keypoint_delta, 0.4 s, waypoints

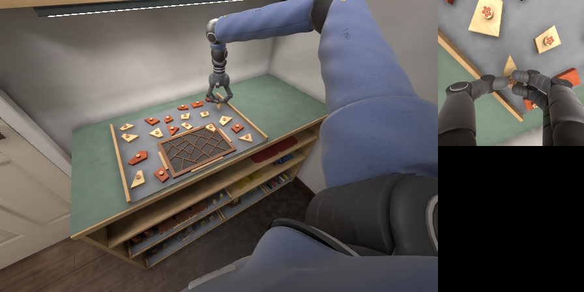R 1 540 863, 0 100 1, -98 0 17, 4, tips 0 -15 158, 15 10 160, -15 12 161. Base. Camera 1434, 0 73 69, 100 0 0

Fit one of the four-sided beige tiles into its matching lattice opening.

R410491385495500504504500500t500501500i500499499m500498499 B500500500
